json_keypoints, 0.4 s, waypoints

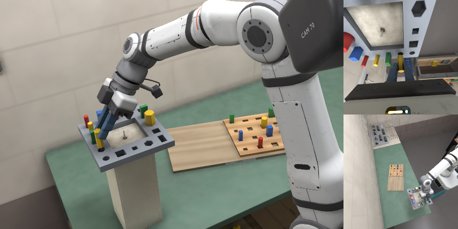R 557 236 1156, 7 57 -82, -99 10 -1, 17. Camera -229 483 1738, 72 -41 -56, -54 -84 -7
{"arm": {"points": [548.8, 166.6, 1253.6, 575.4, 233.6, 1155.8, 538.4, 237.5, 1155.5]}}

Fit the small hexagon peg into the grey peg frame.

{"arm": {"points": [548.2, 168.4, 1247.1, 571.2, 235.6, 1149.3, 541.2, 238.7, 1149.0]}}
